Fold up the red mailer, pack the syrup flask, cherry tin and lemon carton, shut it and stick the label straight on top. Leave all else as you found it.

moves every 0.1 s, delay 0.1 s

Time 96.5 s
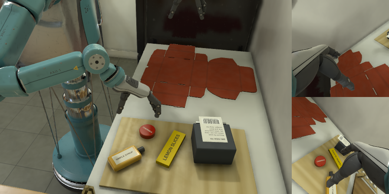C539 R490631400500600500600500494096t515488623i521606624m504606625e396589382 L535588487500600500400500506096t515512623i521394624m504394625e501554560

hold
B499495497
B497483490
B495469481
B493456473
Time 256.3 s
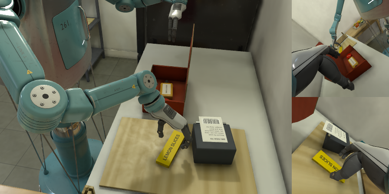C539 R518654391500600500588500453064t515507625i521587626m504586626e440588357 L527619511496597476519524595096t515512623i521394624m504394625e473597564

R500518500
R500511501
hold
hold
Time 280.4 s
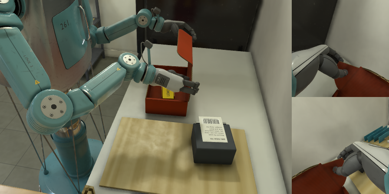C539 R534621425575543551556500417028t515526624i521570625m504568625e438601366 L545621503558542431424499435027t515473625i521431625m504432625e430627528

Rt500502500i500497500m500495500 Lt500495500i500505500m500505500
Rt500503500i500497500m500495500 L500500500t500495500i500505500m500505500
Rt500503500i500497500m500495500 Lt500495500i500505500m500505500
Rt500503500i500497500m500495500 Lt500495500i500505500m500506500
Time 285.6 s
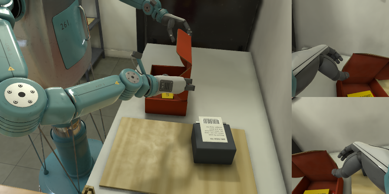C539 R524620424530551581594496467044t515518624i521576626m504576625e433581348 L535620505506551414400504496044t515483625i521424625m504424625e450589589

R505500495498486501500 L508501507502513500500e512495497
R508500494497480501500 L510500505503520500500e514515485
R515500495496476500500 L514498499503526499500
R523502502496474500500 L519501489504528499500
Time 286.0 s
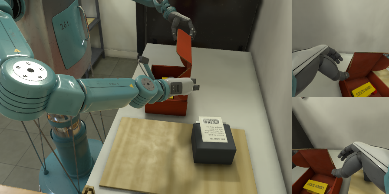C539 R526620422509554584600495492044t515518624i521576626m504576625e440569348 L538620508487554417402504519044t515483625i521424625m504424625e456586587

R526503509496475501500 L522503483504526500500
R523503510496478501500 L519503483503521500500
R515501508497485501500 L512502488503515500500
R506500504 L505501495
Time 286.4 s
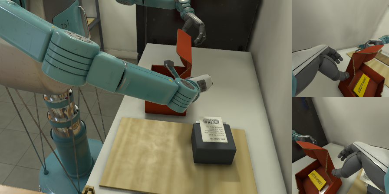C539 R534622425483558580597496524044t515518624i521576626m504576625e459562363 L545621503462557428413504549044t515483625i521424625m504424625e474591569

R501500501499499500500
hold
R500500500
L500501500
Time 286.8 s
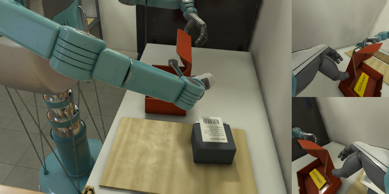C539 R535622426478559577596497529044t515518624i521576626m504576625e462562368 L546621502457559431416503555044t515483625i521424625m504424625e478590565

hold
R500499499
hold
hold
hold
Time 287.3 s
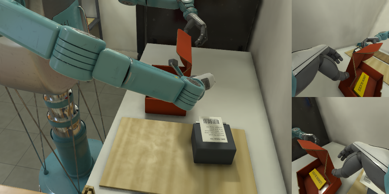C539 R535621426478559578596497529044t515518624i521576626m504576625e462562367 L546621502457559431416503554044t515483625i521424625m504424625e478590565

R500500505501500501500 L497500496500500501500
R499501511501499503500 L494500491500500502500
R495501516 L491500488500500502500
R492500518 L489500486
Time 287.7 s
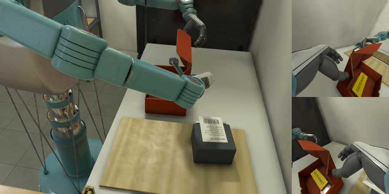C539 R535622429476558578595499530044t515518624i521576626m504576625e463562369 L544621499456558431416501554044t515483625i521424625m504424625e477591566

R492500517 L489500485
R494500516 L490500485
R497500516 L493500485
R499499517t501503500i500496500m500497500 L495500485t501496499i500502500m500502500
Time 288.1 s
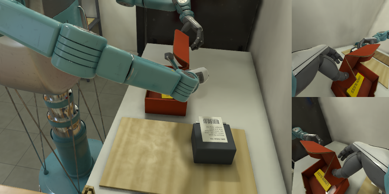C539 R532622436476558578595499530044t514517624i521576626m504576625e463561368 L540621493456558431416501554044t514483625i521424625m504424625e475592567

R501499516i500497500m500499500 L497500485i500501500m500501500
R503500515t502509499i500494499m500497499 L498500486t502491499i500504500m500502500
R504500513t502506499i500497499m500499499 L500500487t502494500i500503500
R504500511t502507499i500496499m500498499 L501500488t502494500
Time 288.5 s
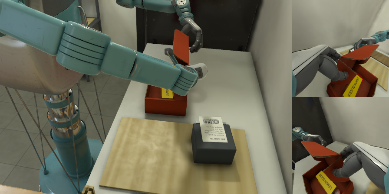C539 R533622441476558578595499530039t513519624i521573625m504574625e464561371 L539621488456558431416501554040t513480624i521426625m504425625e475593565

R504500509m500498500 L502500490t502495500i500503500m500502500
R504500507t502505500 L503500492t502494499i500503500m500503500
R504500506t502506500i500497500m500498500 L503500494t502494499i500504500m500503500
R504500505t502507499i500496500m500497500 L503500495t502493499i500505500m500503500
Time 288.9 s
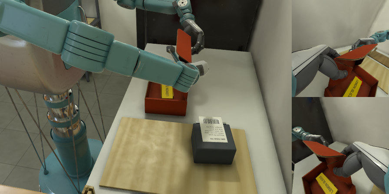C539 R534622445476558578595499530031t514524624i521569625m504571625e466561374 L539621484456558431416501554032t514475624i521429625m504428625e477594563

R504500504t501508499i500495500m500497500 L503500496t501492499i500505499m500503500e504497498
R503500503t501508499i500495499m500496500 L502500496t501491499i500505499m500504500
R502500502t501509499i500495499m500496500 L502500498t501491498i500506499m500504499
R502500501t501509498i500494498m500496499 L501500498t501491498i500506499m500504499
